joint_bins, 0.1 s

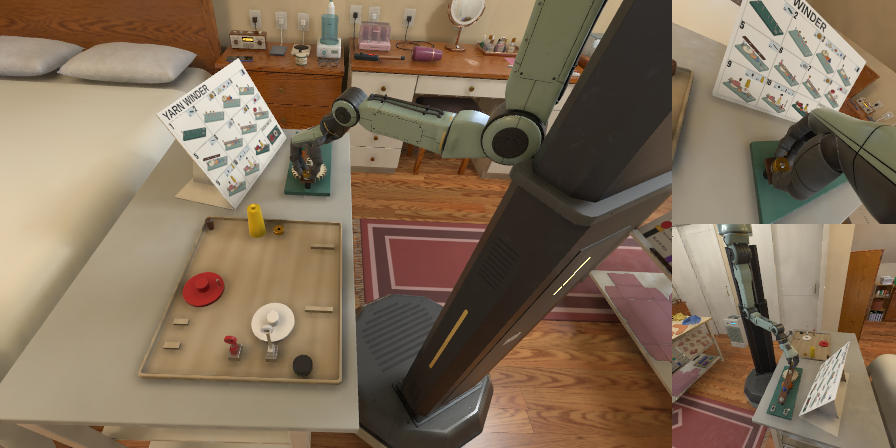R joints -33 -11 100 -8 -53 13, 435 230 76, 0 0 -100, 92 39 0, 18, tips 17 36 148, 30 73 150, 8 72 149, -13 52 67. Torso joints 793. Base. Camera -282 526 630, 62 -35 -70, -45 -89 5

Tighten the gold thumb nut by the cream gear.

121 129 127 111 121 158 5 128 128 128 128 128 128 128 128 128 128 128 128 128 128 128 128
